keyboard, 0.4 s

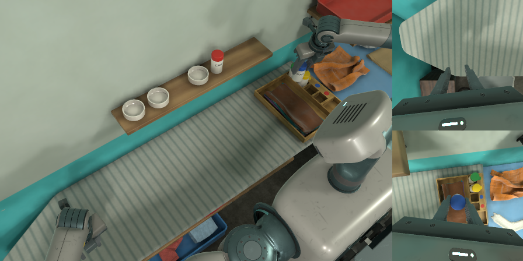R 417 1105 1056, -9 97 24, 94 0 34, 41. L -300 1180 380, -7 99 8, 72 0 69, 45. Base. Camera 1312, 1 82 57, 100 -2 0

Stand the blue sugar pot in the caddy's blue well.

R> d46 f46 w16 e2 x4
